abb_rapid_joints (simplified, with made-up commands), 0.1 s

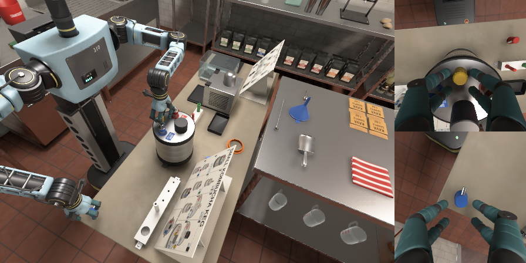R joints 65 92 -98 113 77 -60 -4, 334 -430 839, 0 0 -100, 88 48 0, 42, tips 19 -29 131, 19 29 131, -19 29 131, -19 -29 131. L joints 84 22 -84 102 -95 95 164, 420 21 1008, 0 1 -100, 8 100 1, 32, tips 19 24 131, 19 -24 131, -19 -23 131, -19 24 131. Torso joints 744. Base. Camera 780 -489 1682, -22 59 -78, 90 42 7
T_ROB_R: MoveAbsJ [65.2,92.0,-98.2,112.8,76.9,-59.5,-4.3], v10, fine, tool0;
T_ROB_R: g_MoveTo 41.8;
T_ROB_R: Set_thumb [18.8,-28.7,131.4];
T_ROB_R: Set_index [18.6,29.3,130.6];
T_ROB_R: Set_middle [-18.6,28.6,130.7];
T_ROB_R: Set_ring [-18.6,-28.9,130.9];
T_ROB_L: MoveAbsJ [83.9,22.1,-84.1,101.9,-95.2,95.0,164.4], v10, fine, tool0;
T_ROB_L: g_MoveTo 32.3;
T_ROB_L: Set_thumb [18.9,24.2,130.7];
T_ROB_L: Set_index [18.6,-24.3,131.0];
T_ROB_L: Set_middle [-18.6,-23.2,130.6];
T_ROB_L: Set_ring [-18.6,23.8,130.7];
Set_torso [743.8];
Set_base [0.0,0.0,0.0];

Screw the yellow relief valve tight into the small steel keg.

T_ROB_R: g_MoveTo 41.9;
T_ROB_R: Set_thumb [18.7,-28.6,131.5];
T_ROB_R: Set_index [18.6,29.2,130.6];
T_ROB_R: Set_middle [-18.6,28.4,130.8];
T_ROB_R: Set_ring [-18.6,-29.1,130.9];
T_ROB_L: MoveAbsJ [84.1,21.5,-84.1,100.4,-95.1,95.1,162.5], v60, fine, tool0;
T_ROB_L: g_MoveTo 23.5;
T_ROB_L: Set_thumb [18.9,20.2,130.7];
T_ROB_L: Set_index [18.6,-19.3,131.0];
T_ROB_L: Set_middle [-18.6,-19.2,130.6];
T_ROB_L: Set_ring [-18.6,19.8,130.7];
Set_base [-0.1,0.0,0.0];
